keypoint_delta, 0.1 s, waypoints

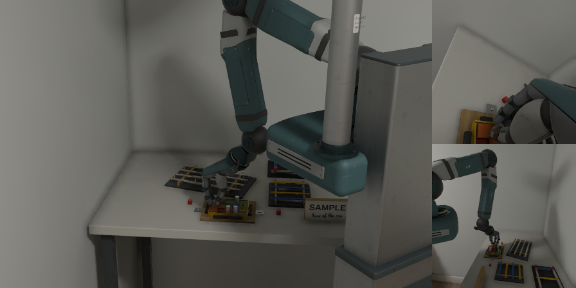R -4 727 1452, -4 100 0, -79 -3 62, 4, tips 15 37 124, 21 55 125, 4 56 126. Camera 768, 0 36 93, 100 0 0

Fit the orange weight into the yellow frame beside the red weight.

R500505501495500502503500497t500506498i499497499m500498499
